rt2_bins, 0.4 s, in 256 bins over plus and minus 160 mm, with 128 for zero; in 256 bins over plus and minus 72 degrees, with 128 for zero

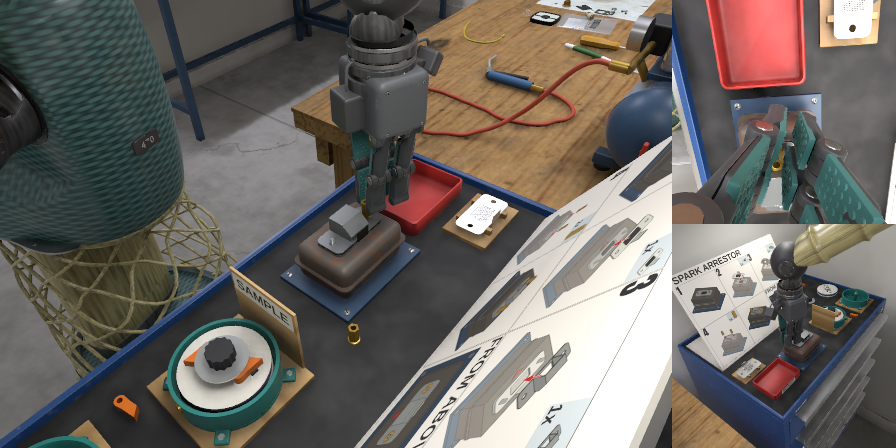R 716 -110 90, 1 0 -100, 83 -56 1, 9. Camera 894 -516 438, -38 64 -67, 88 47 -5

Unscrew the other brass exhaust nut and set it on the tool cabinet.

0 117 130 128 127 128 193 254
